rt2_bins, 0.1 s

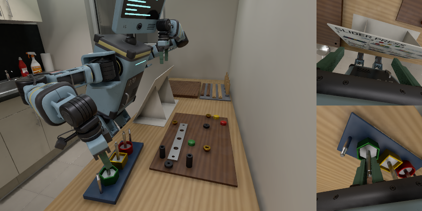R 285 -649 90, 15 17 -97, -76 65 -1, 11. L 289 76 312, 0 0 -100, 0 -100 0, 110. Base. Camera 583 -1018 478, -28 88 -39, 96 29 -3

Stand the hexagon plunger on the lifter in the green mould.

0 128 128 128 128 128 128 197 128 128 128 128 128 128 0 128 128 128
